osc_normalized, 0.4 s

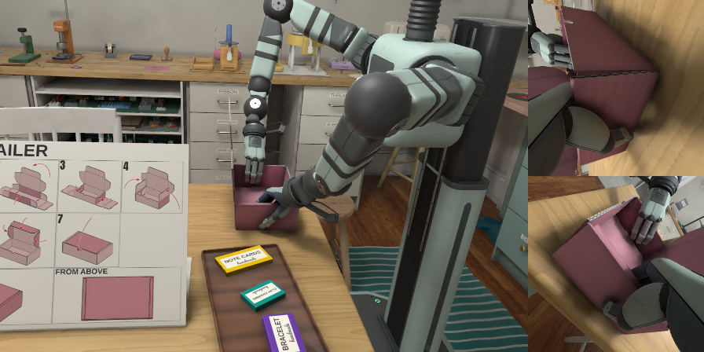R 395 -97 765, 7 8 -99, 3 100 8, 4, tips 13 35 102, 17 51 104, 3 52 104, -10 53 101. L 396 124 757, 57 4 -82, -9 100 -1, 4, tips 11 -30 104, 19 -45 103, 4 -48 103, -10 -49 101. Base. Camera 513 985 1271, -12 -90 -41, -99 10 6

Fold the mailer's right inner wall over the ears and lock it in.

[-0.005, 0.001, 0.002, 0.059, -0.645, 0.040, 1.00, 0.000, 0.000, 0.000, 0.001, -0.006, -0.003, 0.000, 0.000, 0.000, 0.000, -0.007, -0.003, 0.000, -0.002, 0.000, 0.000, 0.000, 0.000, 0.99, 0.000, 0.000, 0.000, 0.000, 0.000, 0.000, 0.000, 0.000, 0.000, 0.000, 0.000, 0.000, 0.000, 0.000, 0.000]
